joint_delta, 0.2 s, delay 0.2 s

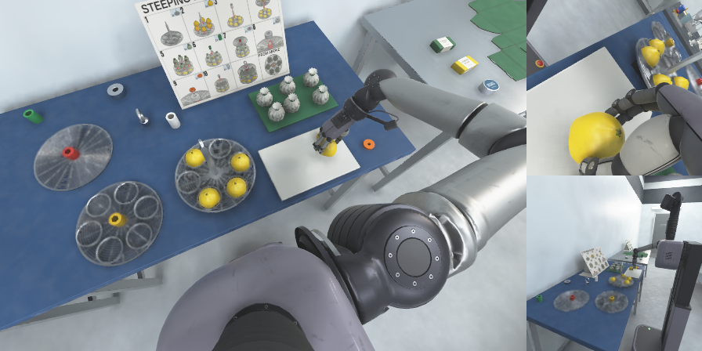R joints 105 93 53 100 -55 -71 -100, 335 -337 67, 0 0 -100, -7 100 0, 45, tips 13 10 105, 20 68 105, 5 67 105, -8 34 51. Torso joints 845. Base. Head -24 67. Camera 102 -27 643, 36 -16 -92, -41 -91 0

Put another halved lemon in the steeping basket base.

R494316495505559644652485t501513499i499494499m500493499r500500498 B500500500
